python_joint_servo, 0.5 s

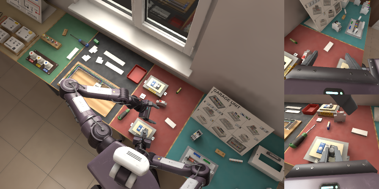R joints 61 3 -127 107 22 -74 -96, 305 163 74, 64 44 -63, 56 -83 -1, 17. L joints 62 88 -89 130 -27 -2 -114, 414 183 171, 41 -57 -71, -82 -58 0, 92. Torso joints 808. Base. Camera 72 -60 1508, 26 28 -92, 75 -67 1
right.servo_j([1.058, 0.048, -2.215, 1.875, 0.381, -1.300, -1.667])
right.gripper.move(0.017)
left.servo_j([1.080, 1.530, -1.551, 2.265, -0.465, -0.035, -1.988])
left.gripper.move(0.092)
torso.move(0.808)
base.move(0.000, 0.000, 0.000)

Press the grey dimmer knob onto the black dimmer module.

right.servo_j([1.035, 0.087, -2.160, 1.908, 0.322, -1.304, -1.689])
right.gripper.move(0.036)
left.servo_j([1.084, 1.533, -1.548, 2.273, -0.470, -0.038, -1.983])
torso.move(0.807)
